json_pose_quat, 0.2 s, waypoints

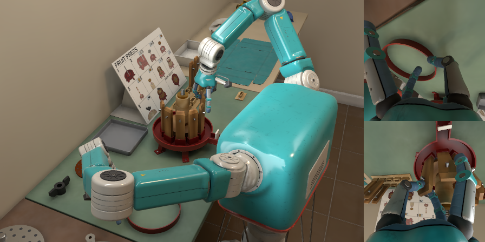R 366 -113 989, 18 -12 -98, 68 73 4, 5, tips 0 -7 122, 75 0 122, 0 11 122, -75 0 122. L 369 352 833, -29 -18 -94, 79 52 -34, 20, tips 0 17 123, 96 0 108, 0 -16 123, -93 0 111. Base. Camera -257 950 1760, 45 -67 -59, -83 -56 0
{"right": {"position": [0.366, -0.113, 0.989], "rotation": [0.106, 0.366, 0.924, -0.022], "gripper": 0.005, "thumb": [0.000, -0.007, 0.122], "index": [0.075, 0.000, 0.122], "middle": [0.000, 0.011, 0.122], "ring": [-0.075, 0.000, 0.122]}, "left": {"position": [0.369, 0.352, 0.833], "rotation": [0.084, -0.468, -0.867, 0.150], "gripper": 0.020, "thumb": [0.000, 0.017, 0.123], "index": [0.096, 0.000, 0.108], "middle": [0.000, -0.016, 0.123], "ring": [-0.093, 0.000, 0.111]}, "base": [0.000, 0.000, 0.000]}

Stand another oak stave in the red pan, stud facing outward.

{"right": {"position": [0.365, -0.113, 0.984], "gripper": 0.000, "thumb": [0.000, 0.022, 0.096], "middle": [0.000, -0.030, 0.078]}, "left": {"index": [0.097, 0.000, 0.108], "middle": [0.000, -0.017, 0.123], "ring": [-0.097, 0.000, 0.108]}}
